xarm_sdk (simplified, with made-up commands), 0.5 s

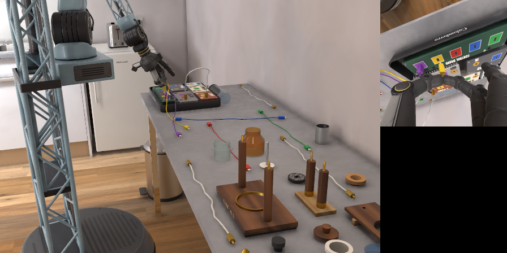R 516 225 109, 47 -7 -88, 52 83 21, 0, tips 0 -12 159, 30 95 176, 0 7 162, -30 95 176. Base. Camera -250 -1659 599, 41 85 -33, 90 -44 -3
arm.set_servo_cartesian([515.7, 225.3, 109.1, 166.4, 25.5, 142.2])
arm.set_gripper_position(0)
arm.move_thumb(0.0, -11.5, 158.8)
arm.move_index(30.3, 95.3, 175.9)
arm.move_middle(0.0, 6.7, 161.7)
arm.move_ring(-30.3, 95.2, 175.8)
base.move(0.0, 0.0, 0.0)

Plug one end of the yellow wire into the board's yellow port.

arm.set_servo_cartesian([509.8, 222.3, 96.6, 166.1, 27.5, 141.6])
arm.move_thumb(0.0, -6.4, 155.8)
arm.move_index(30.3, 96.9, 175.3)
arm.move_middle(0.0, -1.9, 156.6)
arm.move_ring(-30.3, 96.6, 175.2)
base.move(0.1, 0.0, 0.0)
